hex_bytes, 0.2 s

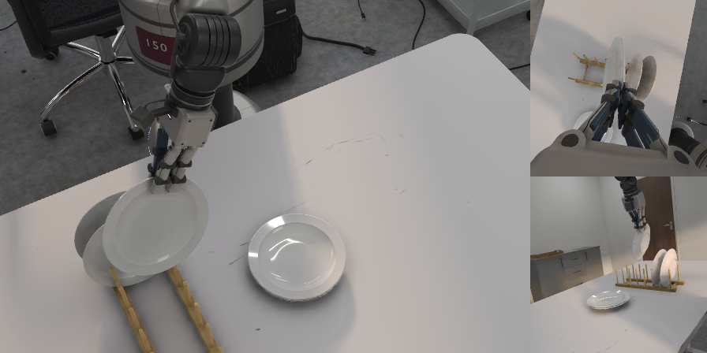R -177 916 652, -33 90 -28, -46 10 88, 6. Camera 1227, -2 81 58, 100 2 0

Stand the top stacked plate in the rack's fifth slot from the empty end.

89781B8A86D485A7DEFFF
